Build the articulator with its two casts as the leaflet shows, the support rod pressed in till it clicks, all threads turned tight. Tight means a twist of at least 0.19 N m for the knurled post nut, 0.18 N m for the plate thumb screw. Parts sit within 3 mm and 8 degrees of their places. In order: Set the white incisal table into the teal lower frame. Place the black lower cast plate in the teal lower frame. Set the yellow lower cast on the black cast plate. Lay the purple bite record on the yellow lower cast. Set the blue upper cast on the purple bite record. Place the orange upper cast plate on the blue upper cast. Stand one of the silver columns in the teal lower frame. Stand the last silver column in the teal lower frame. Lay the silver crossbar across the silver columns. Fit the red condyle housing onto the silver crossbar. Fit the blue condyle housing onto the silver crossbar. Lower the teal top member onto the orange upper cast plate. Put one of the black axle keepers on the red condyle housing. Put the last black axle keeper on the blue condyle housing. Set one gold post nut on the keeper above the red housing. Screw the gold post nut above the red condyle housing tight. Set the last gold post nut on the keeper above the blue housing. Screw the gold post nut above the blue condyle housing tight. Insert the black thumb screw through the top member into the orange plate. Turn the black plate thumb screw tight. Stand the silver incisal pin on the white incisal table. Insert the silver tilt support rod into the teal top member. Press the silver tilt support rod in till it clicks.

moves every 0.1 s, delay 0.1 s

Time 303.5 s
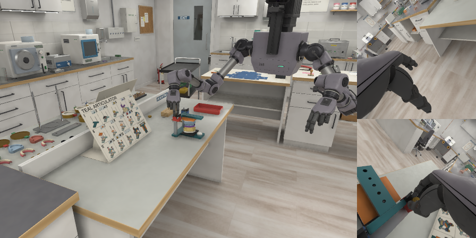C521 R494620584500600498498498400014t523533623i522560623m505565624r488542557l473539552e552598656 L653605501500600500576500565096t515510624i526397625m505396625r489460566l473463559e728599559

Rt498499500i500502500m500502500
Rt496493500i501507501m500507500r500499502l500500501
Rt493489500i501512501m500507500r500499505l500499504
Rt491488501i501512502m500505501r500499506l500499505
Ri501506501m500501501r500499506l500499505
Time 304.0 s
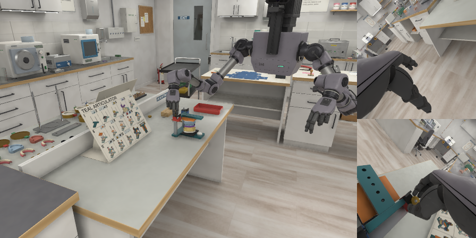C521 R494619584500600498497498400035t515522624i523572625m505572625r489540562l473538556e552598656 L653605501500600500576500565096t515510624i526397625m505396625r489460566l473463559e728599559

R500497500t498498501i500501501r500500504l500500504
R500492500t501502500r500500503l500500503
R500488500
R500486500
